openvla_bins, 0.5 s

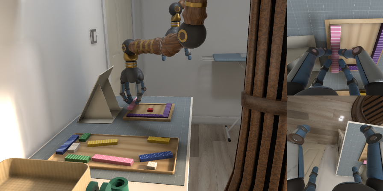R 205 -253 1652, 4 96 29, -74 22 -63, 195, tips 0 -110 179, 109 0 179, 0 109 179, -109 0 179. L -53 25 1390, 6 95 29, 84 -20 50, 33, tips 0 26 178, 27 -1 178, 2 -27 178, -26 2 179. Base. Camera 490, -4 -96 -29

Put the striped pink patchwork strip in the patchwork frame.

128 128 128 128 128 128 255 128 128 128 128 128 128 128 128 128 128 128 128 129 133 135 127 123 127 24 128 128 128 128 128 128 128 128 128 128 128 128 128 128 128
